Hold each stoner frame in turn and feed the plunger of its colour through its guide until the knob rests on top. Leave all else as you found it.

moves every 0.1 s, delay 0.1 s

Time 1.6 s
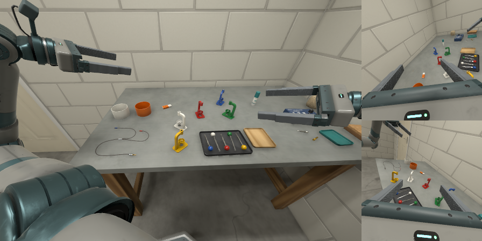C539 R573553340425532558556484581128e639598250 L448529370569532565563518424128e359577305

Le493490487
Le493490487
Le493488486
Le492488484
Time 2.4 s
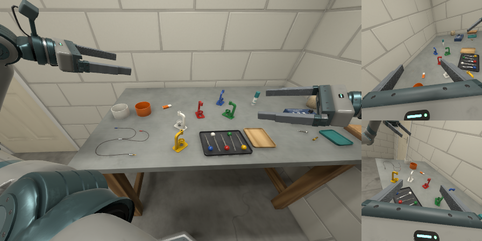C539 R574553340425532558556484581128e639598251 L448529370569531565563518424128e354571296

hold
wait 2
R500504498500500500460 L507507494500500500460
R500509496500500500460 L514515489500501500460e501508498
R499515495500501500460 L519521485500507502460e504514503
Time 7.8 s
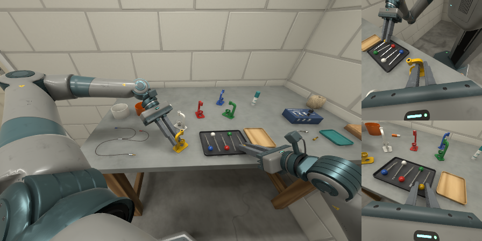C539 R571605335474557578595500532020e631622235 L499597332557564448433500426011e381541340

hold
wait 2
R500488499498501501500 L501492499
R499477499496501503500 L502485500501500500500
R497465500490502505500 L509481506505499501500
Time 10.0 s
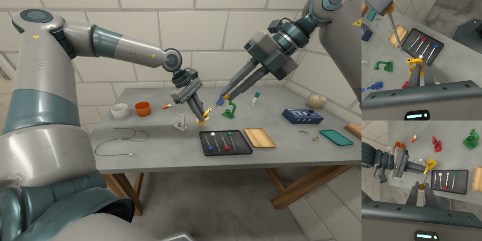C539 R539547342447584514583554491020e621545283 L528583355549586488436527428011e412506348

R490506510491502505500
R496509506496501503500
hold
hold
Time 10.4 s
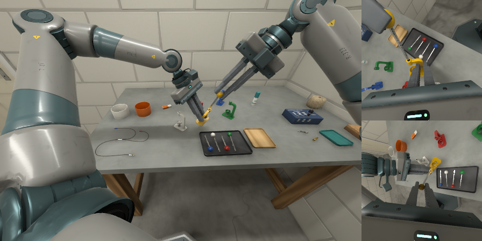C539 R536549346442581505580558483020e615544287 L528583355549586488436527428011e413507348

hold
hold
hold
hold
hold
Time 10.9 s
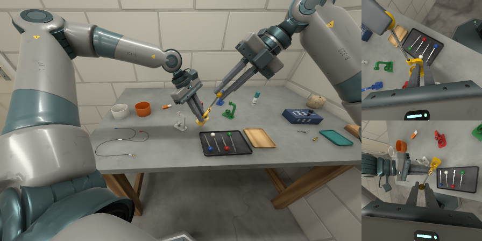C539 R536549346442581506580558484020e615545287 L528583355549586488436527428011e412507348

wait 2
R502500498
hold
R502502498
R501502499
R500503500
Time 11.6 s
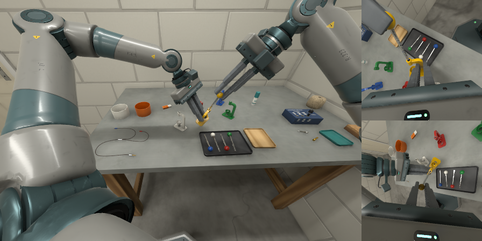C539 R536550346442581506580558484020e615545287 L528583355549586488436527428011e412507348

R500502500
R499503500
R500504501
hold
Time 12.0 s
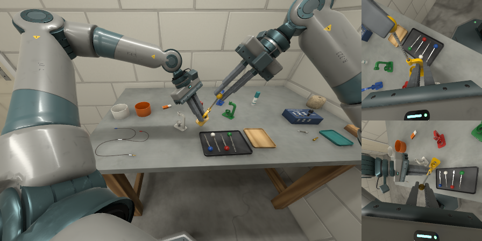C539 R536551346442581506580558484020e615546287 L528583355549586488436527428011e412507348

hold
hold
R500499498
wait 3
R499504501
R498510504499500499500
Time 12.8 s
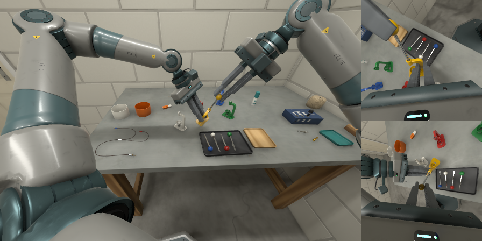C539 R536552347442581506580558484020e615546287 L528583355549586488436527428011e412507348

R497517508
R496521511
R496524512
R496525512
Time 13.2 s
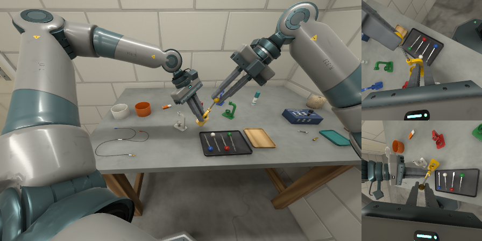C539 R535557350443582505580557483020e614549288 L528583355549586488436527428011e413507348

R497524510
R497521509
R498516507
R498511505
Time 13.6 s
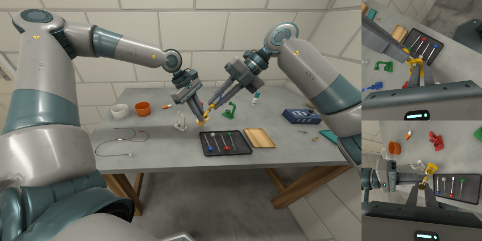C539 R534566354443582505580557483020e612554289 L528583355549586488436527428011e413507348

R499506502
R499503501
hold
R500500499
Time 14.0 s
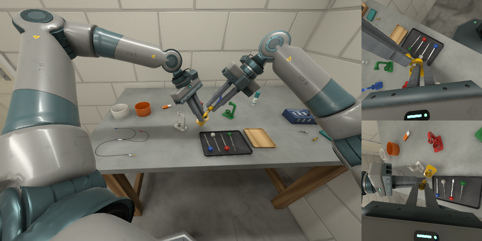C539 R533569356443582505580557483020e611555290 L528583355549586488436527428011e413507348

hold
hold
R500499498500500500514
hold
hold
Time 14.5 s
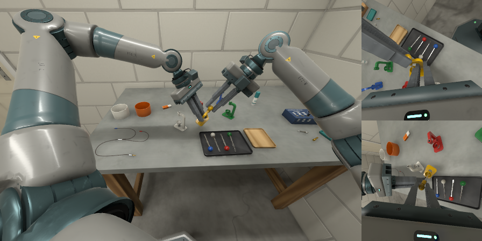C539 R533570356443582505581557483034e611556290 L528583355549586488436527428011e413507348

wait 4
R505490496 L493500493497501499500
R510484493501500499500 L486501487493501498500
R513491492505500495500 L477503480489501497500
R512506492510498491500 L471504474486502496500
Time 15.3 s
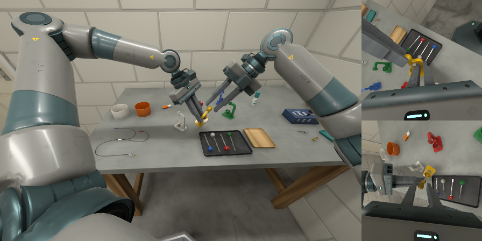C539 R534567355443582505581557483034e612554289 L525584353550585485435525428011e410509348

R511521493514497487500 L467505470485502496500
R509527494515497486500 L465505469484502496500
R507530495515497485500 L464506468485502497500
R507531496515498485497 L464508469485503497500
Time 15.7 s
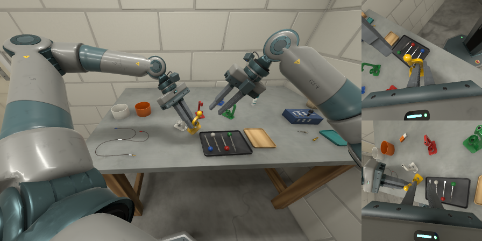C539 R538572353455588516588547493034e617554286 L515586344554579470435516425011e396521345

R506531496515497485500 L466511470485503497500
R506531496515497486500e507515494 L471514474485503497500
R505529497515497486500e506514495 L479517481488502497500e483532492
R504528497515497486500 L488519488491501498500
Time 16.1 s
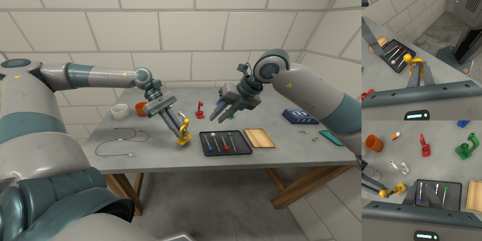C539 R541584352470590532595530503031e622558283 L503590334556569454433505425011e384535340

R503525498515497485500 L494517494
R502521498515497486500 L498513497
R501517498514498487500
R501514498512498489500
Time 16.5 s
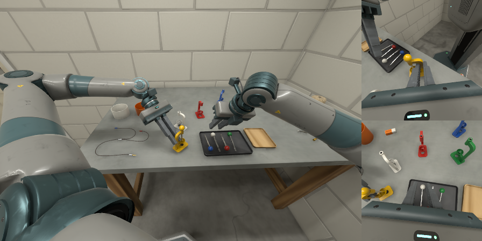C539 R542593352485587548599511511031e623561282 L499596331557564448433500426011e381541339

R501509499
R500504499503499497500
R500500499501500499500
hold
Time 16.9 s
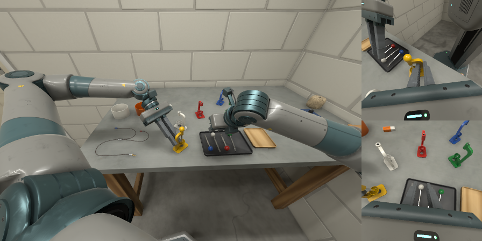C539 R542597352492582556599500513031e623562282 L499597331557564449433500426011e381541339

L500499499
L500499499500500500511
hold
hold
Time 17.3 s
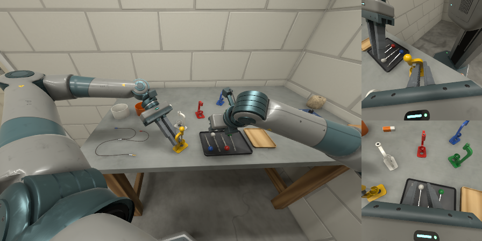C539 R542597352493582557599500513031e623562282 L499597331557564449433500426012e381541339

hold
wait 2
L494490504
L488480511500499500500
L484466519501494502500
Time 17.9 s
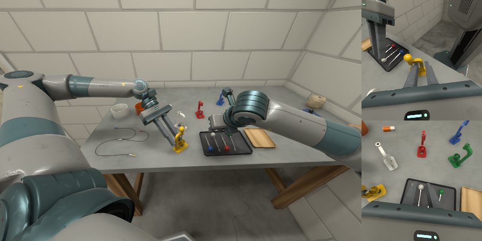C539 R542597352493582557599500513031e622562282 L498595332557564448433500426022e381541339

L484457524502488504500
L487456533503484505500
L491462543503482505520
L495474552503482505500
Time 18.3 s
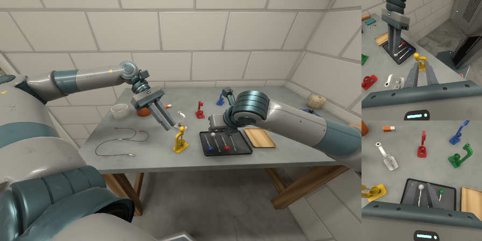C539 R542597352493582557599500513031e623562282 L493581343561568459444499417022e376543334

L497485558503482506500
L499495558503482506500
L500502554503482506500e510489508
L503509542503483505500
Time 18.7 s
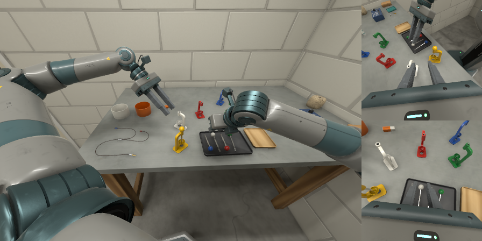C539 R542597352493582557599500513031e623562282 L492576363563573475464499407042e377538334

L505514528503485504500
L505511514
hold
hold
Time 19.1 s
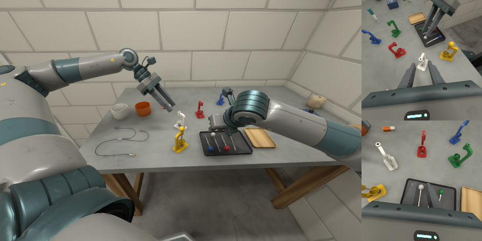C539 R542597352493582557599500513031e623562282 L493580373563576486479500402042e379536336

hold
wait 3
R501505500 L504511498500499500500
R501510501 L508524498
R500515502 L512538497
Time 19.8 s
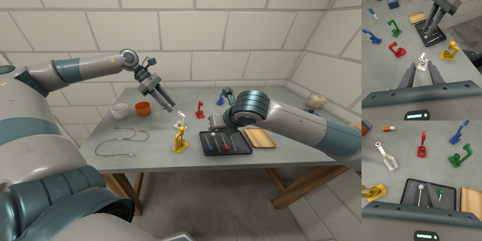C539 R542597352493582557599500513031e623562282 L493581373563576487480500402042e379536336

R500515502 L516543497
R500514502 L517542495
R500511502 L517535495
R500508501 L514525495
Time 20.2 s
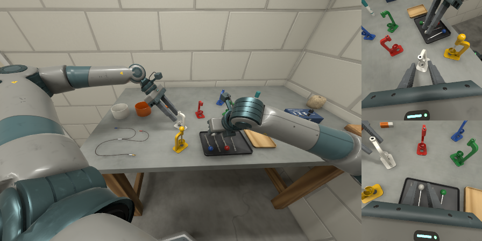C539 R542603353493582557599500513031e622566281 L498596372563576487480500402042e382536339

R500505500 L511516496
R500502499 L506508497
hold
hold
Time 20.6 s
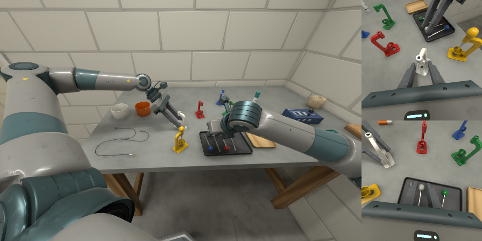C539 R542605354493582557599500513031e622568281 L502604371563576487480500402042e385535342

R500499499500500500469 L500498499500500500460
L501498499500500500460
L501499499500500500460
hold
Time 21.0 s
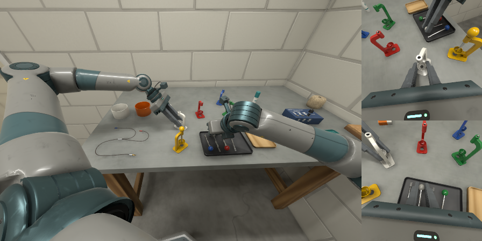C539 R542606354493582556599500513020e622568281 L503604371563576487480500402029e386535342

L500499499
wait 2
R500488499502498501500
R499475499505497502500
R495461502509493505500
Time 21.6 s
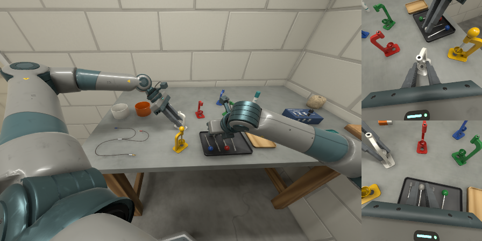C539 R542605354492582557599500513020e622568281 L503604371563576487480500402029e386535342

R489455506513491507500
R483453511516488508500e511499491
R478453514518488509500e508501493
R474453516518488509500
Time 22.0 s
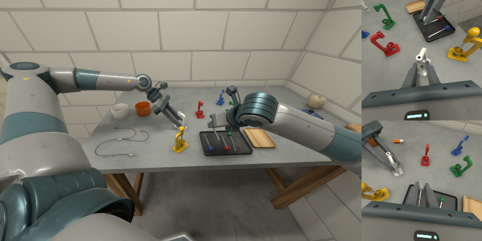C539 R538591356481573566597504524020e626565279 L503604371563576487480500402029e386535342

R472454517518488509500
R471455518518487509500
R471456518518487510500 L500498498
R471455518518488510500 L501490498
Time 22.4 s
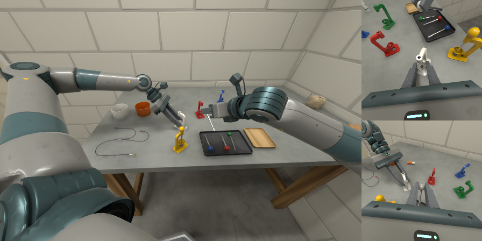C539 R529575363463555575592508539020e626567279 L503604371563576487480500402029e386535342

R471456517518488510500 L503482497499500498500
R472456517518488509500e490512506 L512473495495501494500e502501502
R471456517519488509500e489510507 L521470491491501489500
R471456518519488509500 L530469488488500486500
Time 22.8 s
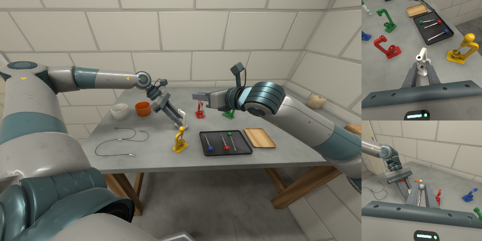C539 R518559370446533578584508554020e623571280 L504599371565575485480498402029e385535342

R471458518518488510500 L534469486488500485500
R473461516518488510500 L533472485488500485500e512498509
R477467513517488509500 L530475486488500485500e512498509
R486484506514490507500 L525480489488500486500e510500508
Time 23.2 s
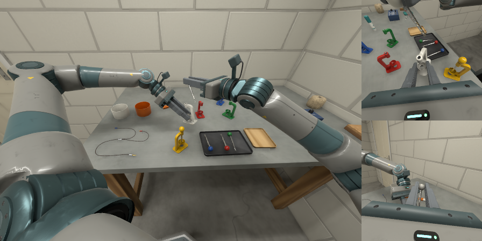C539 R508545376432510573574504568020e618573284 L515589366576560475478488403029e389535344

R495500499510494505500 L519483492490500487500e508502507
R501507496505497503500 L512489495493500491500
hold
hold
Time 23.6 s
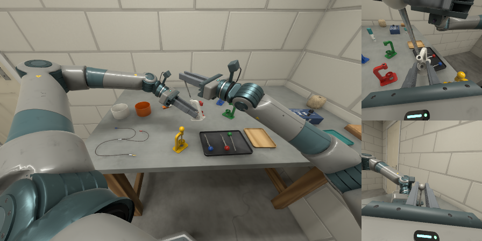C539 R504542378426495567567499574020e616577284 L522583364584544468475479405029e392535346

hold
hold
hold
hold
hold
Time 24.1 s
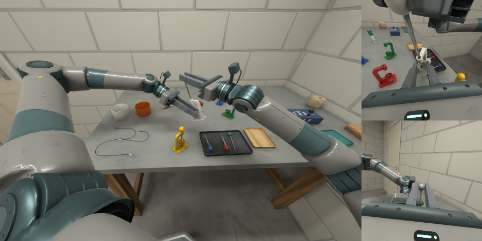C539 R504543378426495567567499574020e617577284 L523583364585543468475478406029e392535347

hold
R501500498
R502501497
R503502497
R503503497
R502504497
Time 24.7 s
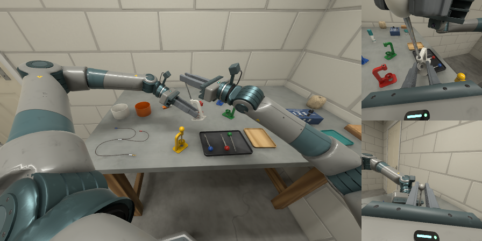C539 R505543378426495567567499574020e617577283 L523583364585543468475478406029e392535347

R502505496
hold
hold
hold
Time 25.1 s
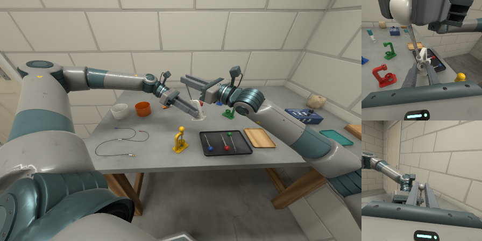C539 R506545377426495567567499574020e618579282 L523583364585543468475478406029e392535347

R500499498
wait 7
R503503495501500500500
R505509493502500501500
R508517491
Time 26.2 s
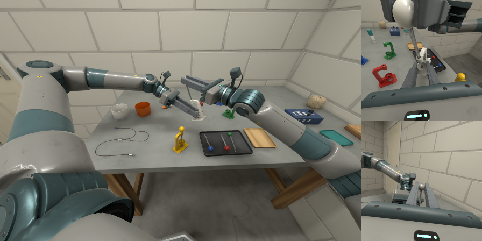C539 R506546376426494567567498574020e618579282 L523583364585543468475478406029e392535347

R510521490
R510525490
R510526489500499500500
R509524490
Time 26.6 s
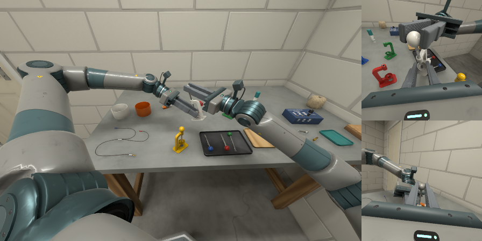C539 R509554374426493567567498574020e620587278 L523583364585543468475478406029e392535347

R508521491
R506516493e507505492
R505511494e506503494
R503507496e504501496
